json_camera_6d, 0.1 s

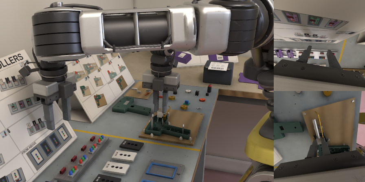R 77 57 1078, 0 93 36, 95 11 -30, 15. L -210 80 891, 1 93 36, 49 -32 81, 52. Base. Camera 495, -1 -93 -36
{"right": {"position": [0.077, 0.057, 1.078], "rotation": [0.317, -0.344, 0.884, 0.948, 0.111, -0.297], "gripper": 0.015}, "left": {"position": [-0.210, 0.080, 0.891], "rotation": [-0.873, -0.169, 0.458, 0.488, -0.318, 0.813], "gripper": 0.052}, "base": [0.000, 0.000, 0.000]}

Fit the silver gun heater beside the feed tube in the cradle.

{"right": {"position": [0.077, 0.059, 1.080], "rotation": [0.326, -0.348, 0.879, 0.945, 0.108, -0.307], "gripper": 0.009}, "left": {"position": [-0.210, 0.079, 0.891], "rotation": [-0.873, -0.169, 0.458, 0.488, -0.318, 0.813], "gripper": 0.052}, "base": [0.000, 0.000, 0.000]}
